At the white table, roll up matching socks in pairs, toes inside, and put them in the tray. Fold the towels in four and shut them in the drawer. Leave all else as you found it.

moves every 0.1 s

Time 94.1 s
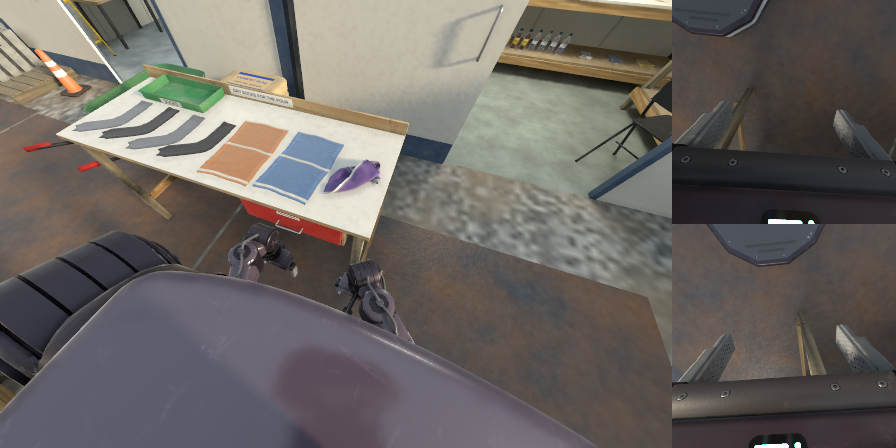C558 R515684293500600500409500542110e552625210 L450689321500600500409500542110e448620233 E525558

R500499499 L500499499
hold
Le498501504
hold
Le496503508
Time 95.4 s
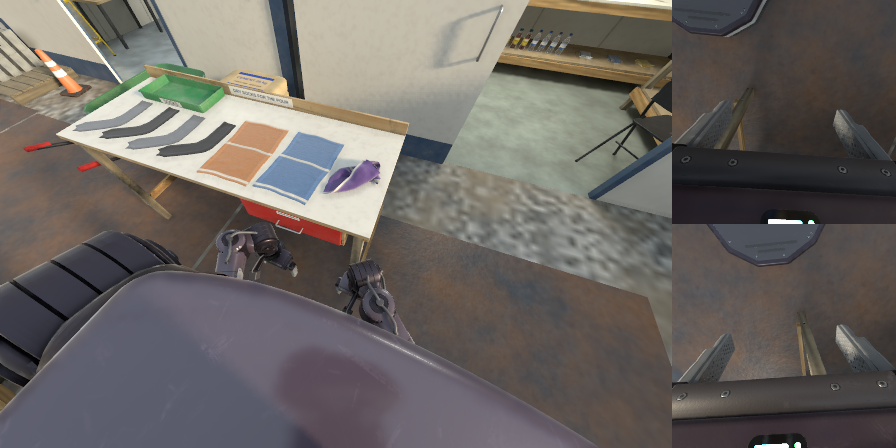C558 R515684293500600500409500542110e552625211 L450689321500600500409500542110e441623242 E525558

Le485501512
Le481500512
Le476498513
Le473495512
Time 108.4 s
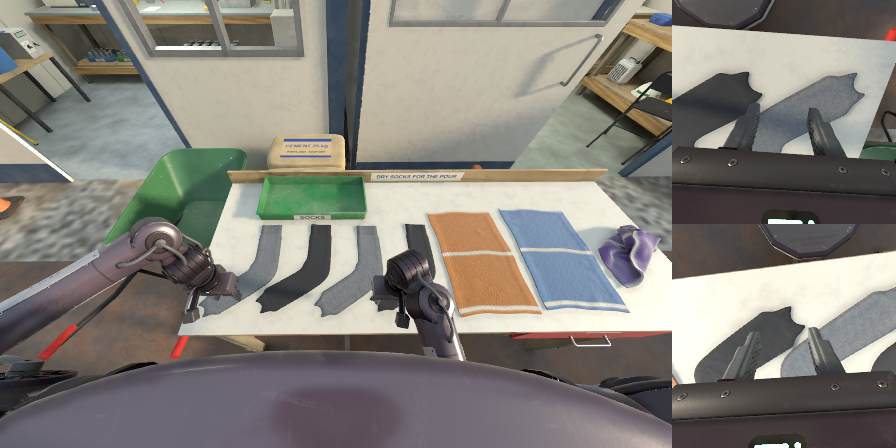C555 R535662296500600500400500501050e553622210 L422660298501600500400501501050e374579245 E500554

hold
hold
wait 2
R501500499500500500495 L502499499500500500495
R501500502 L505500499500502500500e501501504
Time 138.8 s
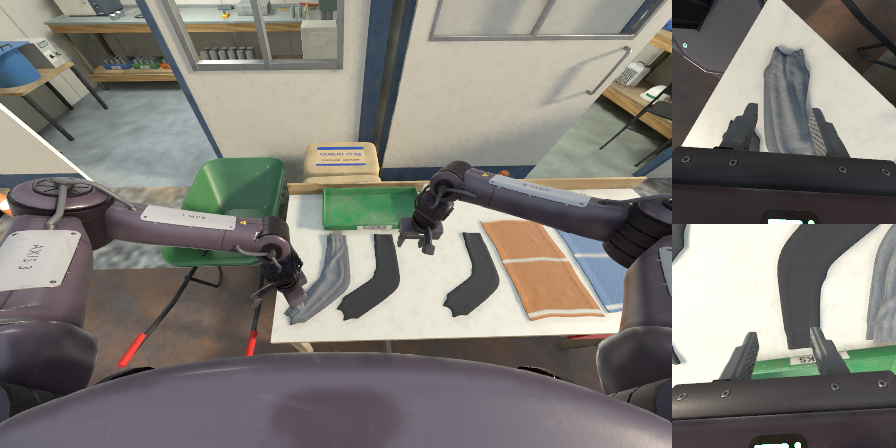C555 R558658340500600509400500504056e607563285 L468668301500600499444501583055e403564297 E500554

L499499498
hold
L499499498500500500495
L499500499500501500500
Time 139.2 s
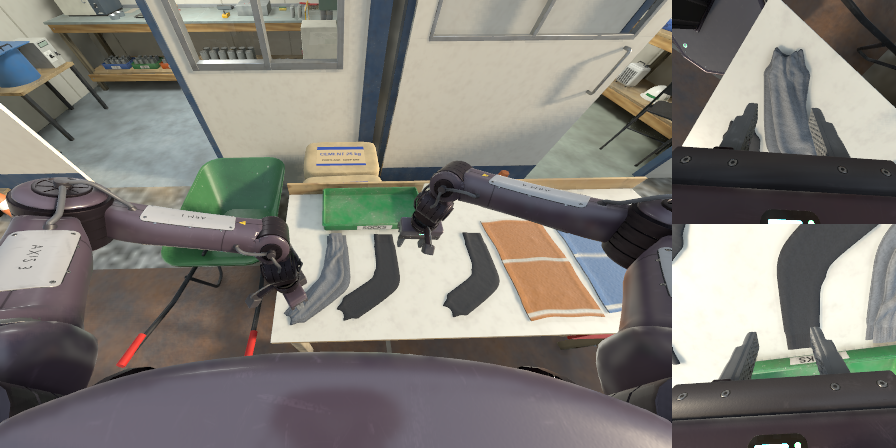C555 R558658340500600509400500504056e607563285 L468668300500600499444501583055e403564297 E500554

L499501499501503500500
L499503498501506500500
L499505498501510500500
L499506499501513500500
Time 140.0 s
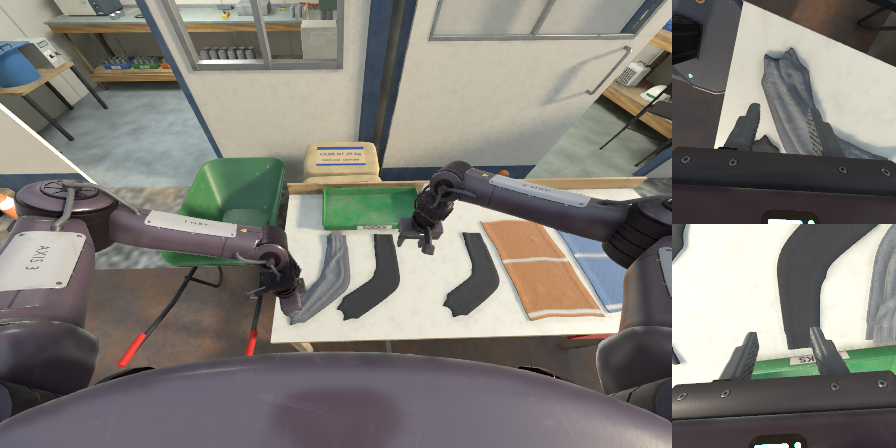C555 R558658340500600509400500504056e607563285 L467673300501600502475498597050e403565297 E500554

L498508498502517500500
L498508498501517500500e502499502
L498508498501517500500e503499502
L498508498502516499500e503499501
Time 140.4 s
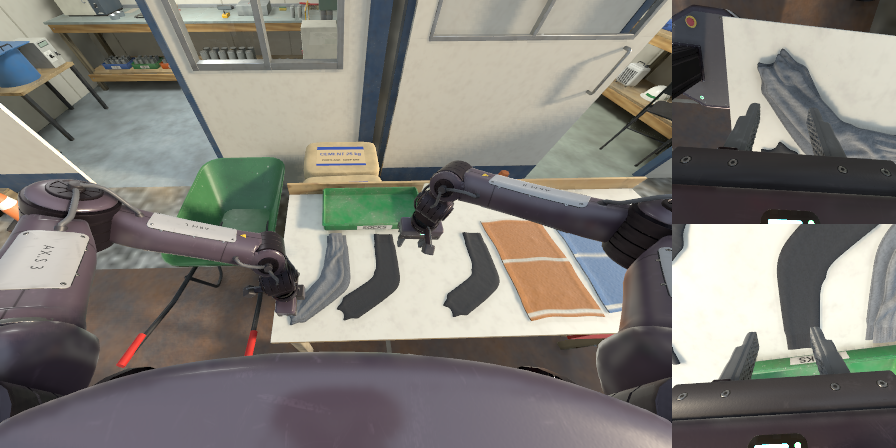C555 R558658340500600508400500504056e607563285 L466677299502600504501496600050e403565297 E500554

L498508498502516499500
L498508498502517500500e499503499
L498508497501517500500e496508496
L498509497501516499500e496508495
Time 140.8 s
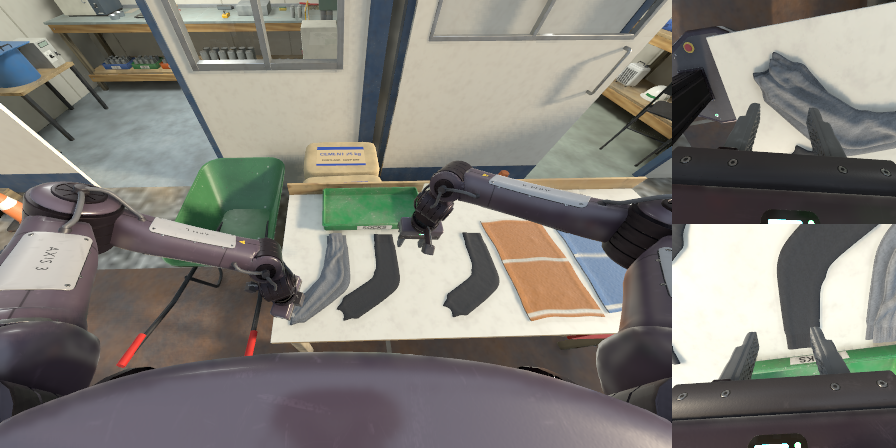C555 R558658340500600509400500504056e607563285 L466681299503600505526494596050e403567296 E500554

L498509498502516499500e495507495
L498508498502517500500e495508495
L498508498502517500500e497507496
L498508498501517500500e497506496
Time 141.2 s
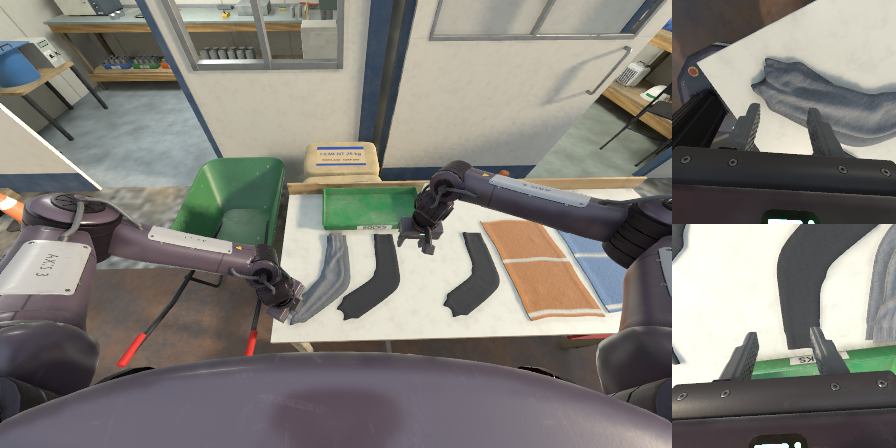C555 R558658340500600509400500504056e607563285 L465685298506600507550491586050e401570294 E500554

L498508498501516499500e496507494
L499508497502516499500e497507495
L498508498502517500500e498507496
L498510498501516500500e498509495
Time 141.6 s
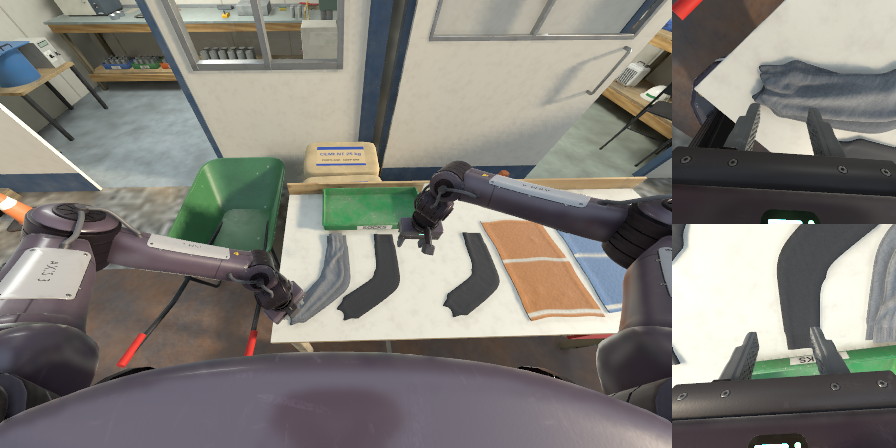C555 R558658340500600508400500504056e607563285 L464689298508599507570490571050e399573292 E500554

L499512498501515499500e499508496
L499514497502512499500
L499516498501508500500
L499516499501505500500e504512497
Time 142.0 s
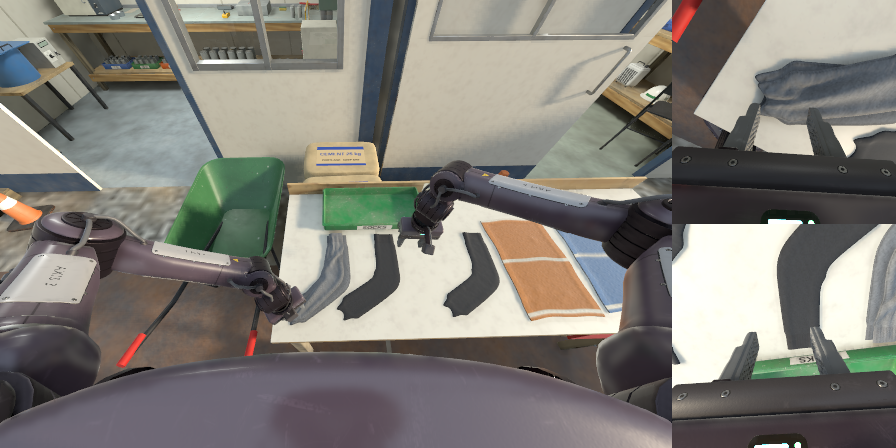C555 R558658340500600509400500504056e607563285 L464695297510599507581488557050e400576291 E500554

L499512499e500512494
L499507499500501500500e499508495
Le501503499
hold
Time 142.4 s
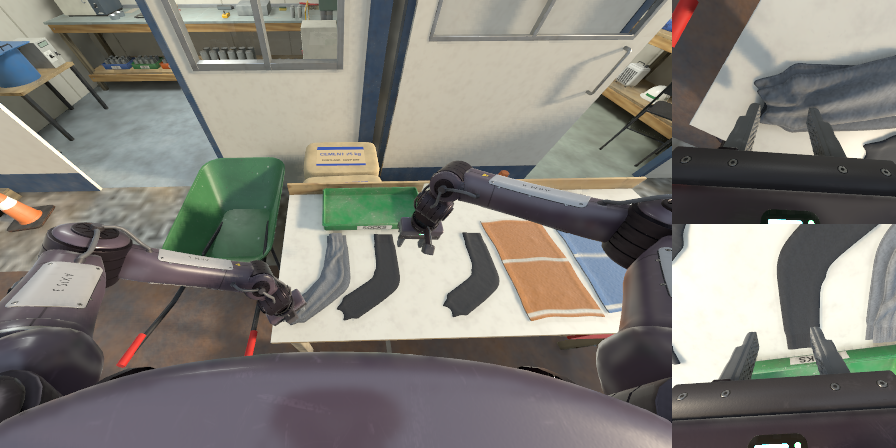C555 R558658340500600509400500504056e607563285 L464700297510599507583488555050e400580289 E500554

hold
hold
hold
L500503499
L501506499
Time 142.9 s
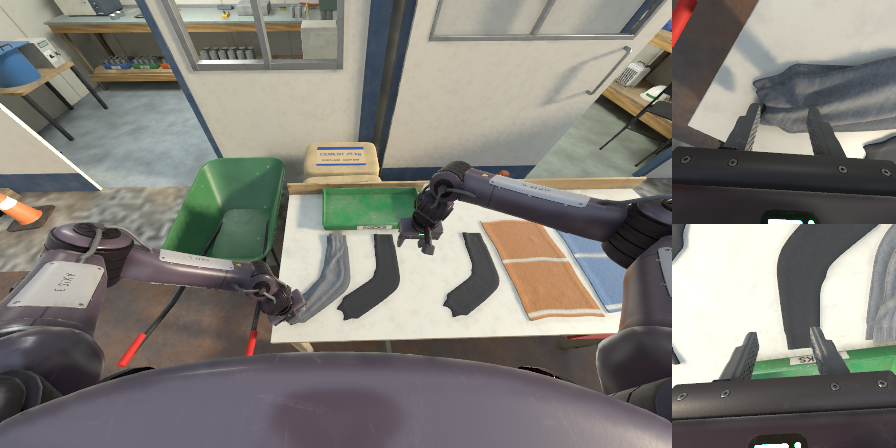C555 R558658340500600508400500504056e607563285 L464700297510599507583488555050e400580289 E500554

L501508500
L501507500500499499500
L501504499
hold
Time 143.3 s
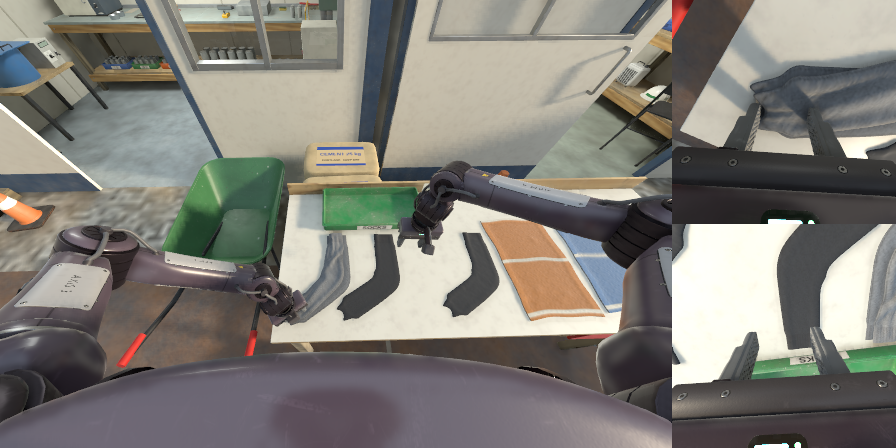C555 R558658340500600509400500504056e607563285 L465703298510599507582488555050e401582289 E500554

hold
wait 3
L500501499
L500502499
L500502499
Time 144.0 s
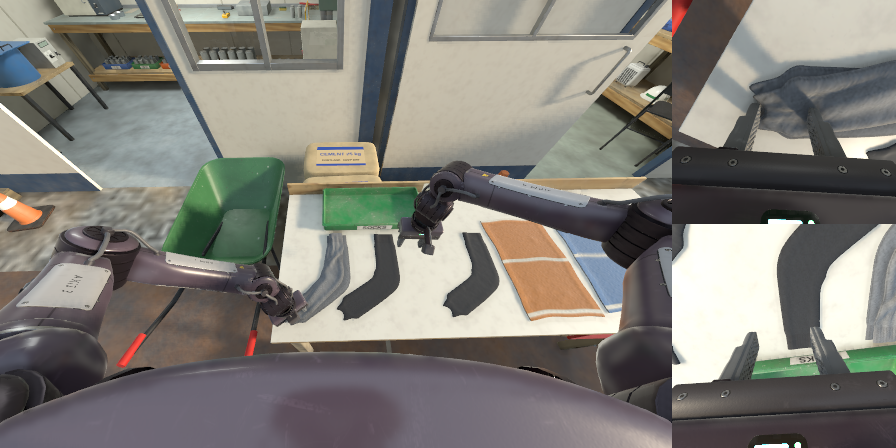C555 R558658340500600509400500504056e607563285 L465703298510599507582488555050e401583289 E500554

L500502499
hold
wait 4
L500502499500500500497
hold
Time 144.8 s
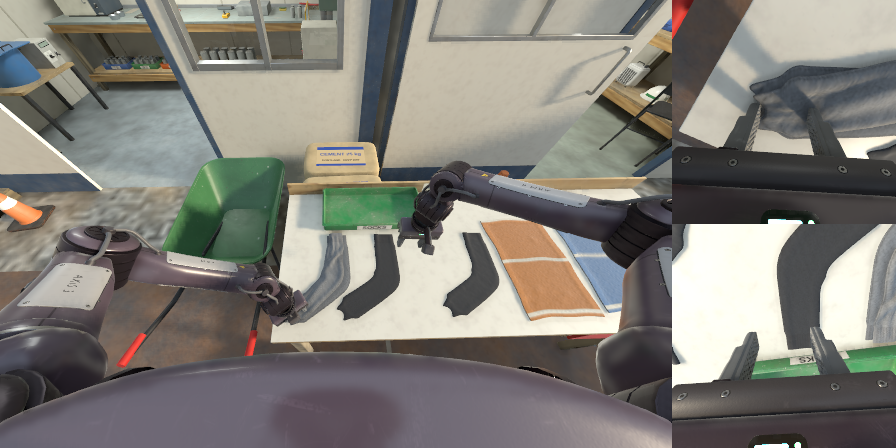C555 R558658340500600509400500504056e607563286 L465704298510599506583488555050e402583289 E500554

hold
L499501499501500499497
L499501500501500499497
L500502500500500500497
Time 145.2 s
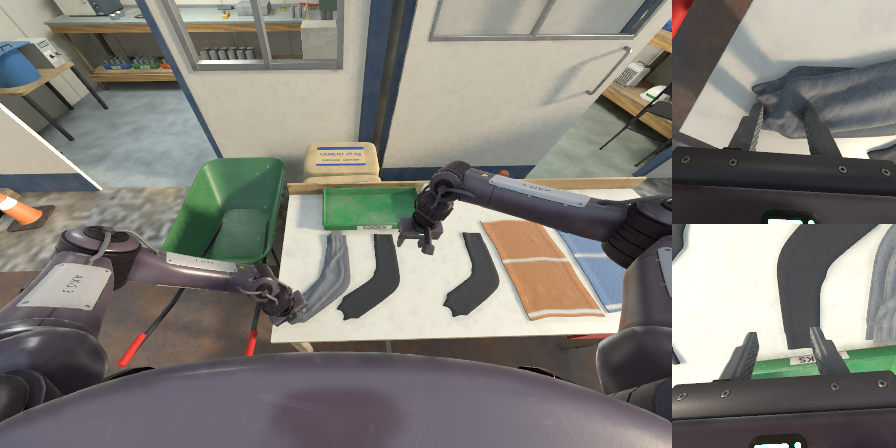C555 R558658340500600509400500504056e607563286 L464704298510599507583488555044e401583289 E500554

L500502500500500500497
L500501500501500499497
L499501499501500499497
L499502499500500500497
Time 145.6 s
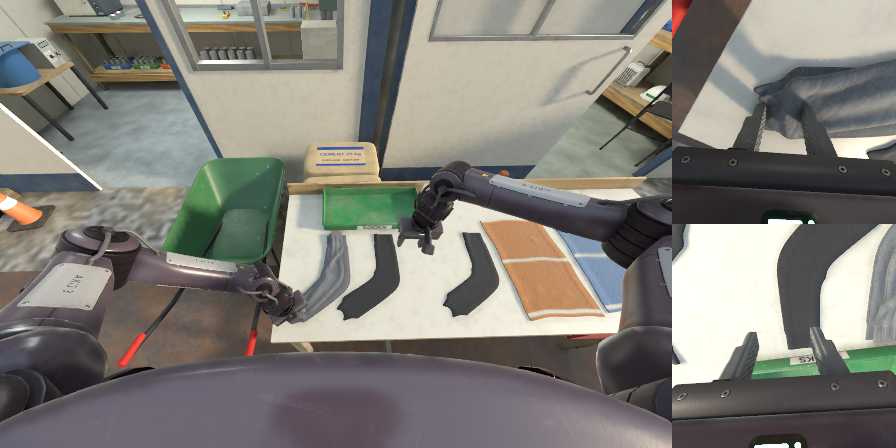C555 R558658340500600509400500504056e607563286 L465704298510599507583488555038e401583289 E500554

L499502499500500500497
L500502499500500500497
L500501499501500500497
L500501500501499500497
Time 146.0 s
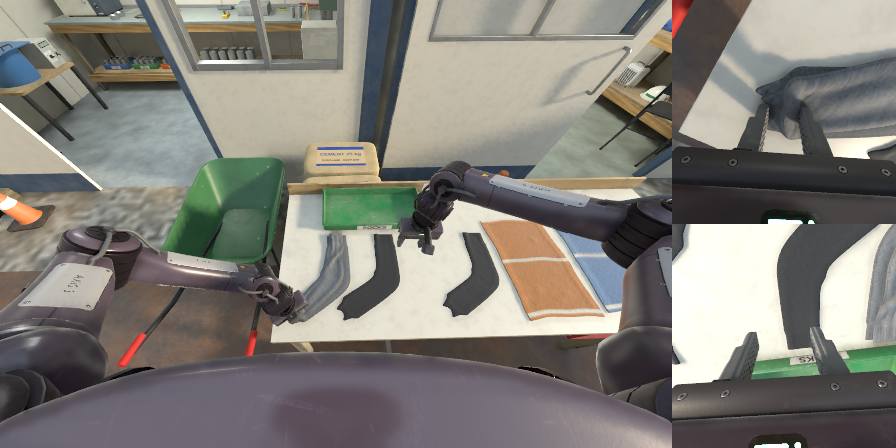C555 R558658340500600509400500504056e607563286 L465704298510599507583488555032e402583289 E500554

L499502499500499500497
L499502499500500499497
L499502499500500499497
L499502499500500500497
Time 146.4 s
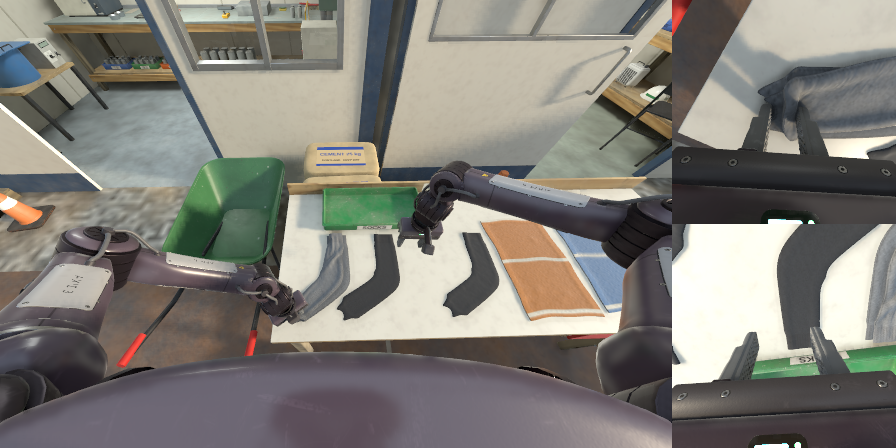C555 R558658340500600509400500504056e607563286 L465704298511599507582487555027e401583289 E500554

L500502499500500500497
L500502499500500500497
L499501499500500500497
L499502499500500500497
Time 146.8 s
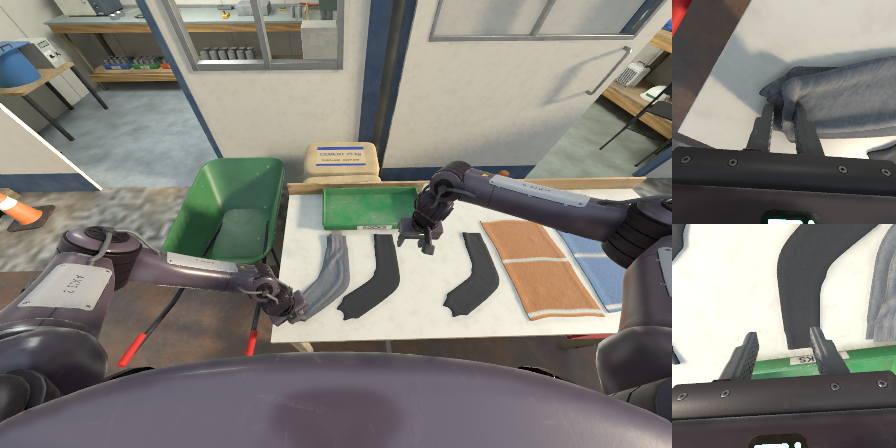C555 R558658340500600509400500504056e607563286 L465704298510599506583488555021e401583289 E500554

L499502499501500500497
hold
L499502499500500500497
hold
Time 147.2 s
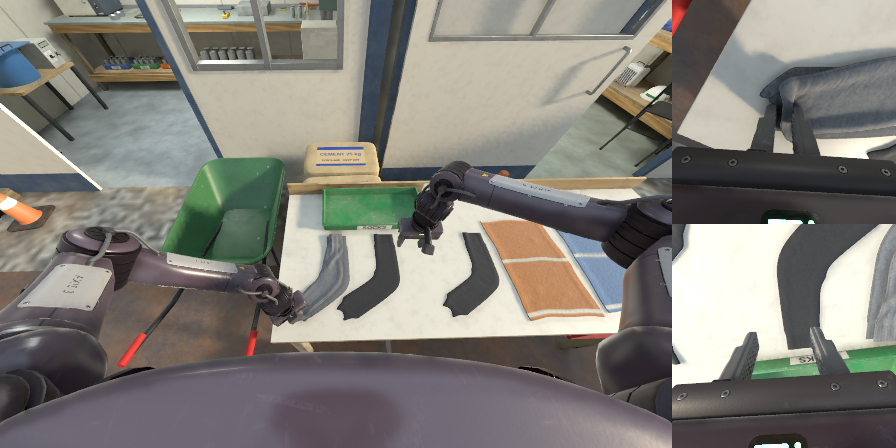C555 R558658340500600509400500504056e607563286 L465704298511599507583487555016e401583289 E500554

L499502499500500500497
hold
L499502499500500500497
hold
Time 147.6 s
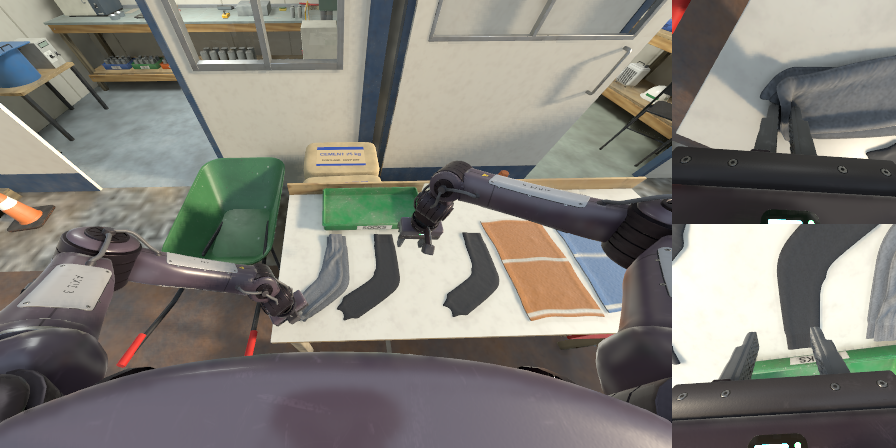C555 R558658340500600509400500504056e607563286 L465704298511599507583487555011e401583289 E500554

L498502498500500500497
hold
L498503498500500501497
hold
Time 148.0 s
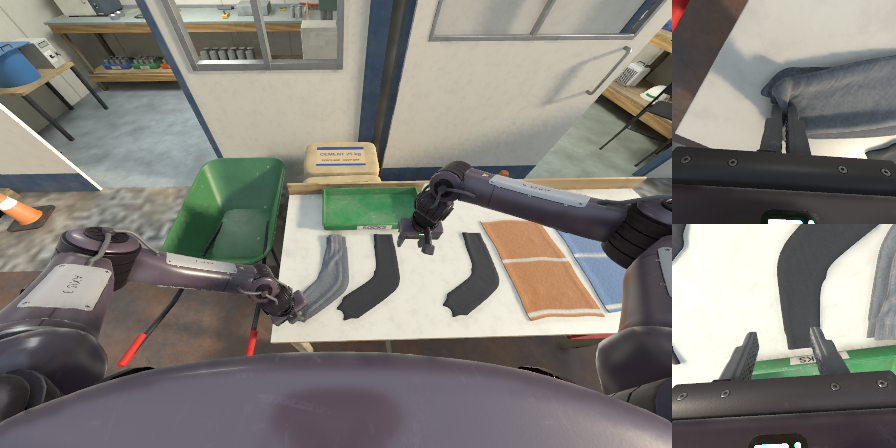C555 R558658340500600509400500504056e607563286 L465704298511599507583487555004e401583289 E500554

hold
L498502498
hold
L498503498499500500506
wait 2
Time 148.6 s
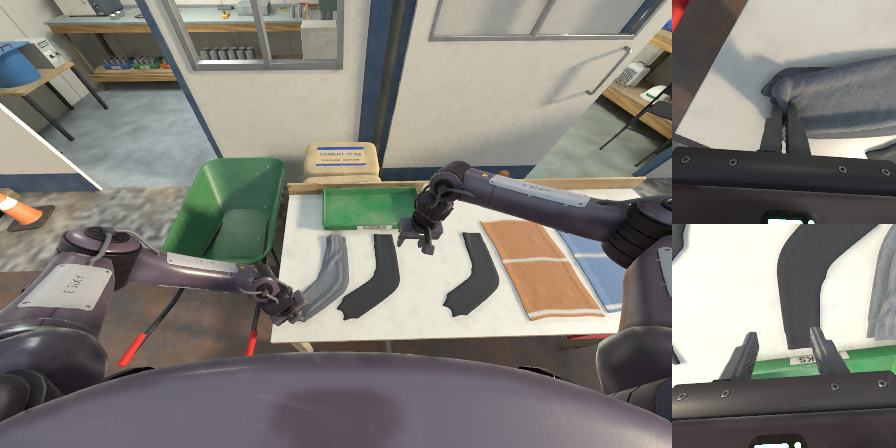C555 R558658340500600509400500504056e607563286 L465704298511599507583487555004e401583289 E500554

hold
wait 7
L498501498499500502500
L498498498499500503500
L499495499498500504500
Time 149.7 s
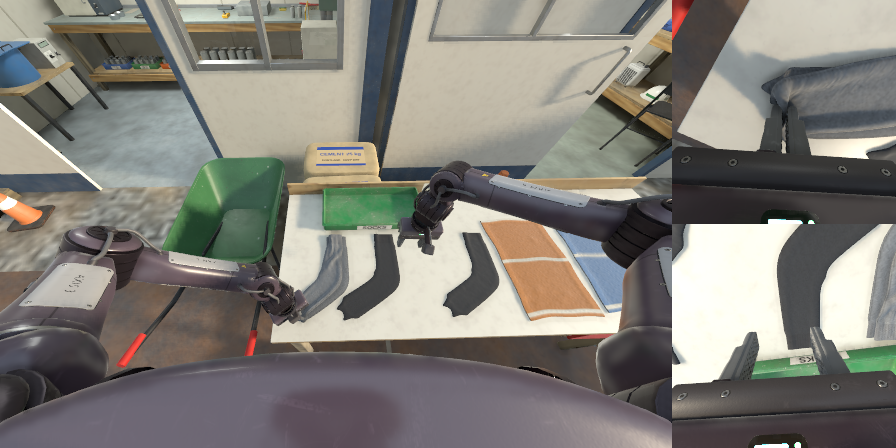C555 R558658340500600508400500504056e607563286 L465703298509599506583489555004e402583290 E500554

L499492499496500506500
L500490500495499508500
L502490501494499509500
L503491500493500510500
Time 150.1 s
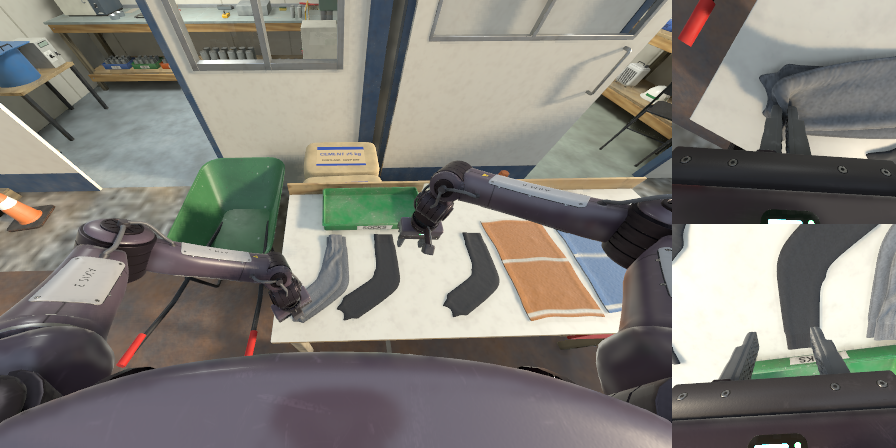C555 R558658340500600509400500504056e607563285 L465700298498600499583502556004e408583293 E500554

L503492501493500510500
L502494501495500509500
L501496500497500506500
L500498499498500503500
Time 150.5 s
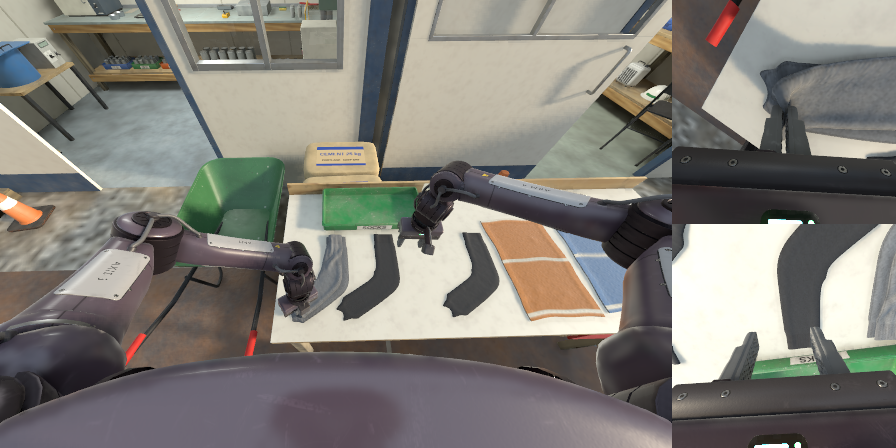C555 R558658340500600508400500504056e607563285 L466697299486599491582517555004e417584297 E500554

L499499499
hold
hold
hold
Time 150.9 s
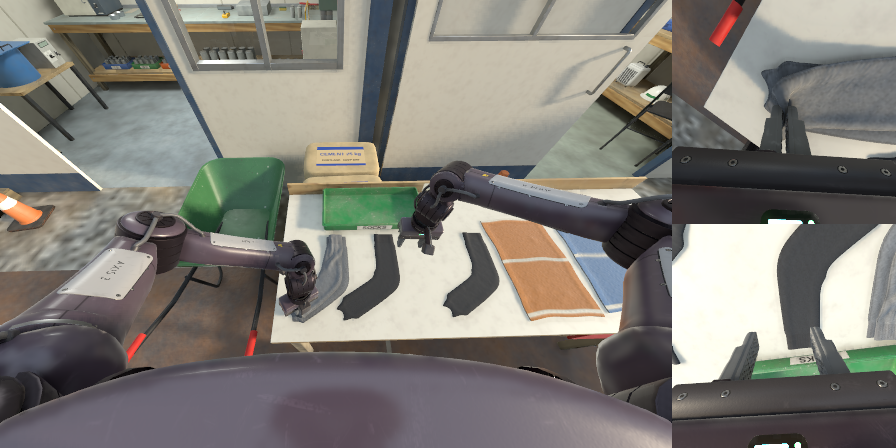C555 R558658340500600509400500504056e607563285 L466697299485598490582518555004e418584297 E500554

hold
hold
L499500500
hold
L499499499
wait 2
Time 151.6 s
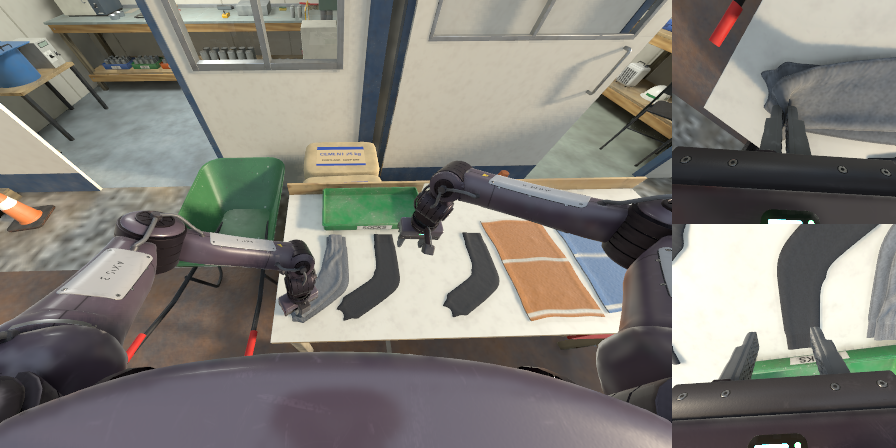C555 R558658340500600509400500504056e607563285 L466697299485598490582518555004e418584297 E500554

hold
L500500500498500503500
L502500501496501506500
L504500502494501509500
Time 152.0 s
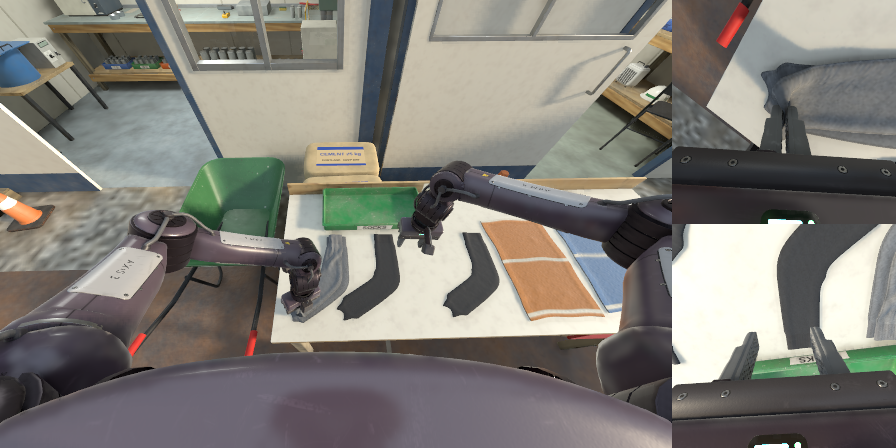C555 R558658340500600509400500504056e607563285 L467697300479597486581525553004e423585299 E500554

L505500502492500512500
L506500502491500513500
L506501501492500512500e553505501
L504503501493500511500e553504497
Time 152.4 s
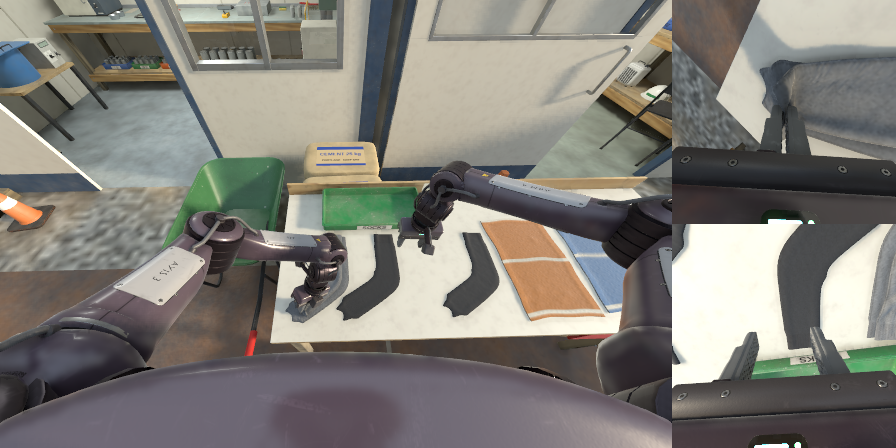C555 R558658339500600508400500504056e607563285 L469698301462589474574546549004e442587299 E500554

L502505502494500510500
L501505500495500508500
L500504500497500505500
hold
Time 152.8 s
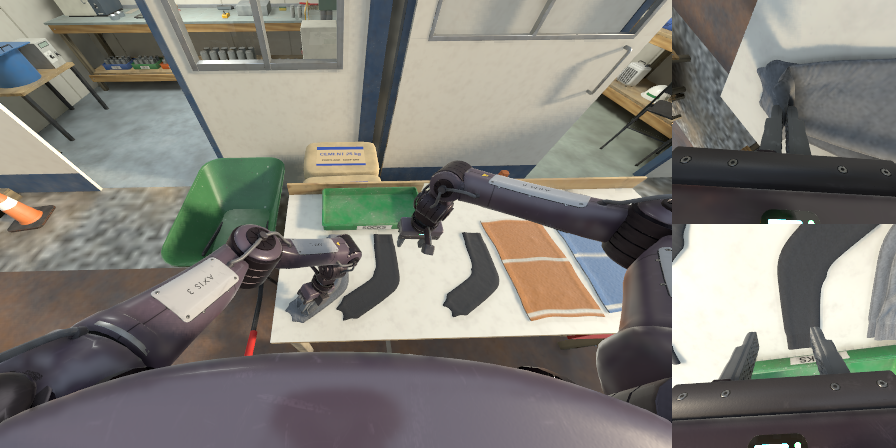C555 R557658340500600509400500504056e607563285 L470700302453582469569557546004e459591295 E500554

L499500499500501501500
hold
L498499498500500500500
hold
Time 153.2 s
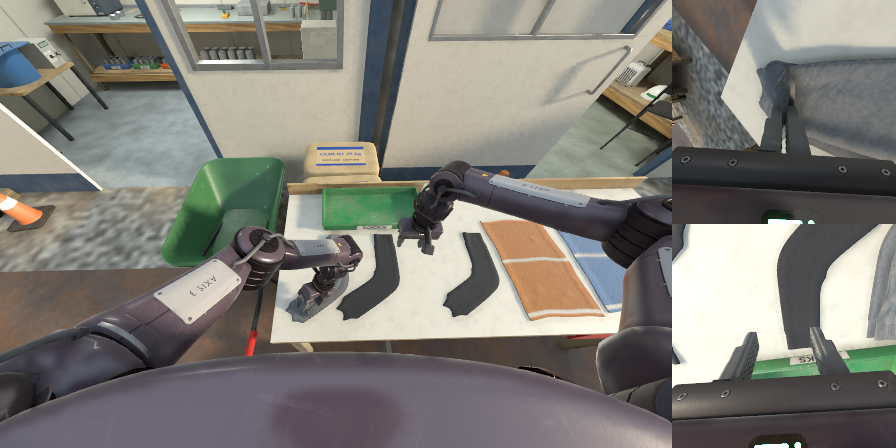C555 R557658340500600509400500504056e607563285 L470700302452582469569557545004e460592294 E500554

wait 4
L498499498
hold
hold
hold
L499499498500500500521
hold
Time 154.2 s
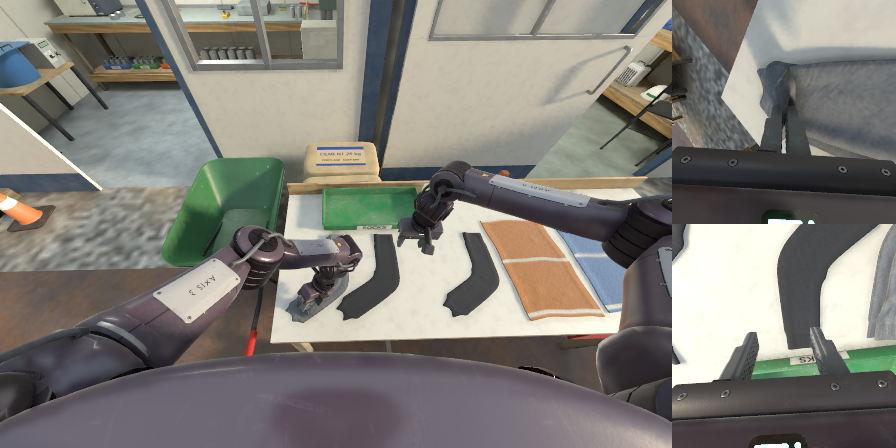C555 R557658340500600508400500504056e607563285 L470700301452582469569557545004e460592294 E500554

hold
hold
hold
hold
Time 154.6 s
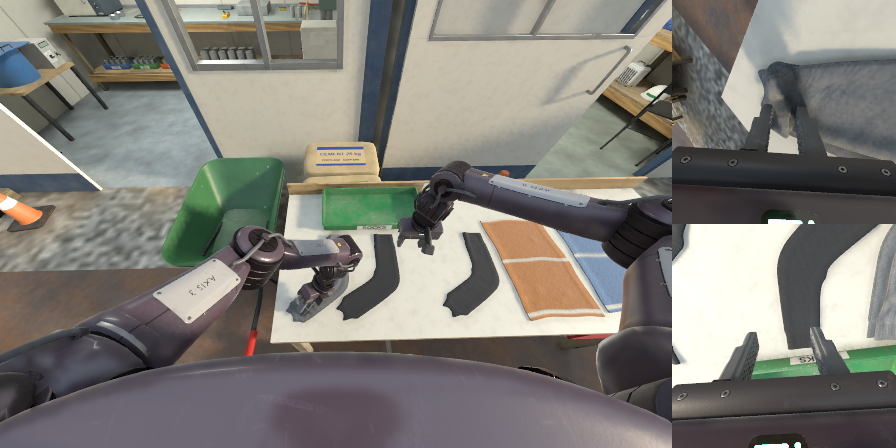C555 R557658340500600509400500504056e607563285 L470700301452582469568557545025e460592294 E500554

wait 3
L501496500
L503492502500500499500
L506487504501500498500
L507484505502500498500e495486509
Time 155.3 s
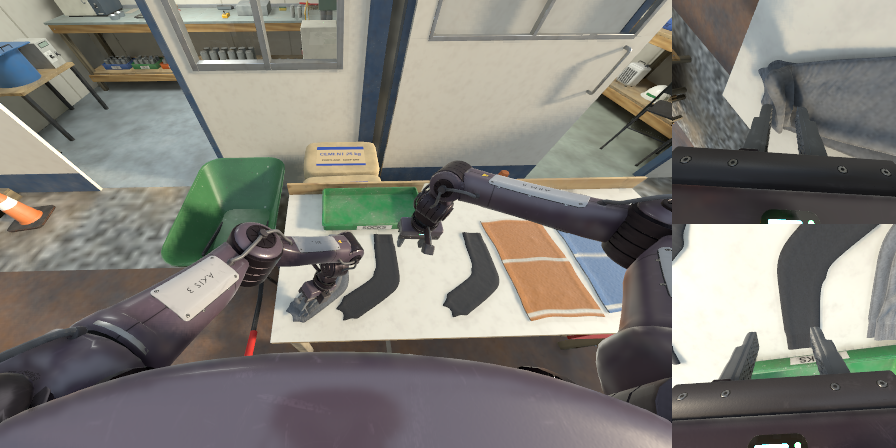C555 R557658340500600509400500504056e607563285 L472697303453583469569556546025e459590296 E500554

L505485504503500496500e488481513
L502487502504499493500e478479516
L499491499506500490500e464480514
L497494497508500487500e455484511
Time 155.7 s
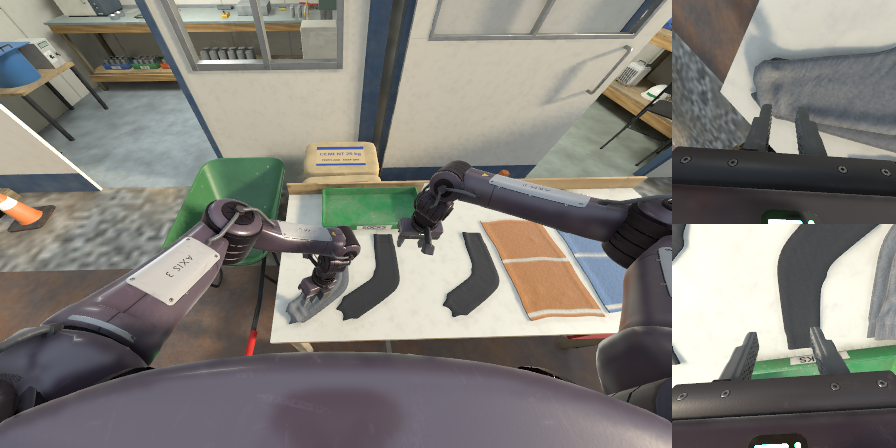C555 R557658339500600508400500504056e606563285 L473692304462589475574546549025e448581302 E500554

L495494496509500486500
L496494496509500486500e450491500
L496496496509500486500
L495498496509500486500
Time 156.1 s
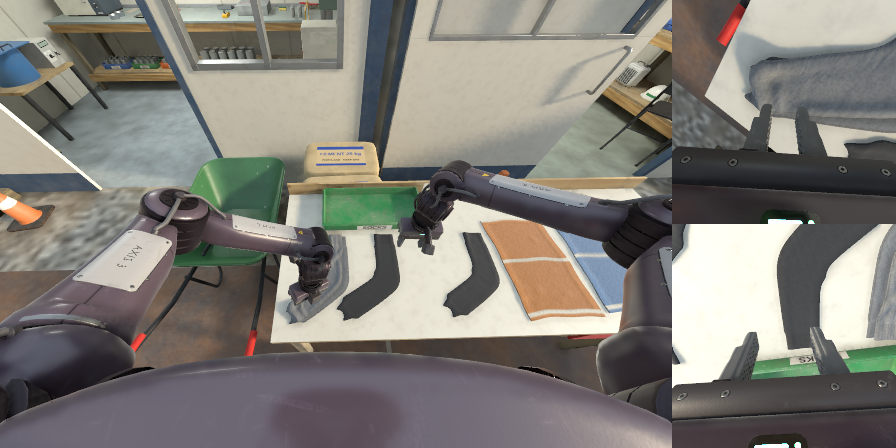C555 R558658339500600509400500504056e607563285 L472690303482598488581522554025e427577303 E500554

L494501495510500486500
L493503494509500486500
L492504494509500486500
L493504495509500486500
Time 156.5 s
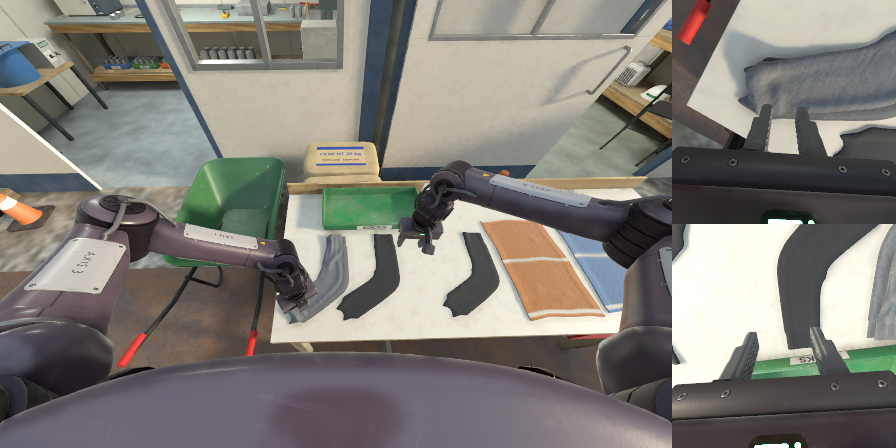C555 R558658340500600509400500504056e607563285 L470691301503600502583496555025e408575297 E500554

L494503495507500489500
L496502497505500493500
hold
hold
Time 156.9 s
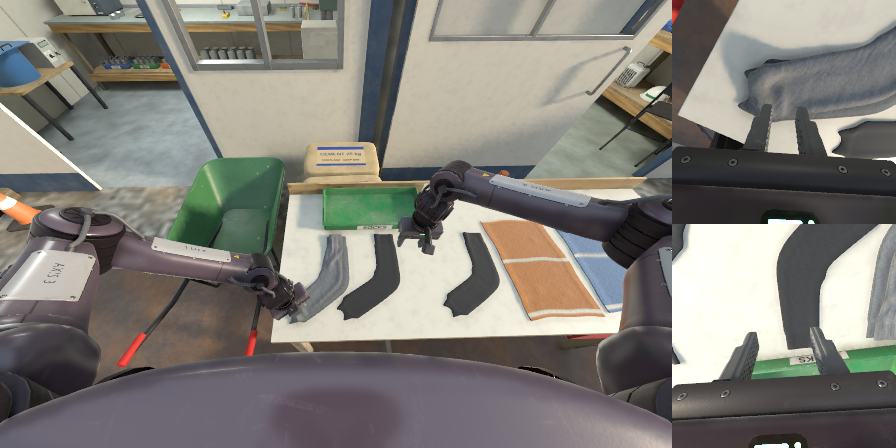C555 R558658340500600509400500504056e608563286 L468692300514598510582483554025e400574292 E500554

hold
hold
hold
hold
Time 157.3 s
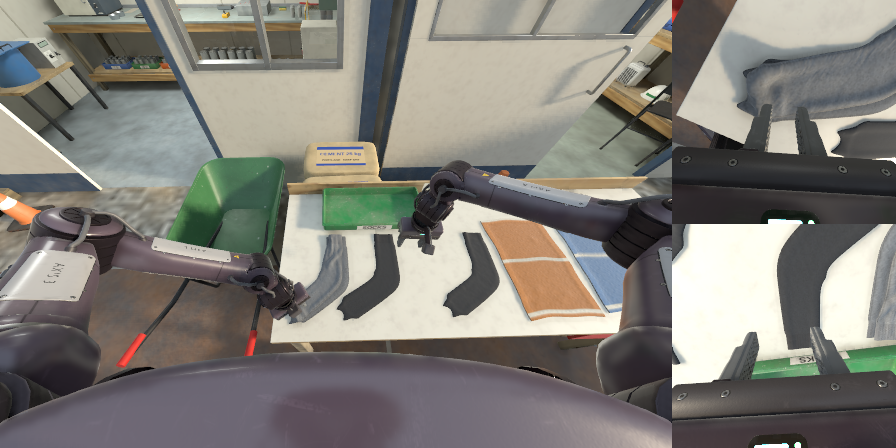C555 R558658340500600508400500504056e607563285 L468692300514599509582483554025e399574292 E500554

L497502497499500500517
L495504496499500501500
L493507494498500503500
L492509493498500504500e503508499
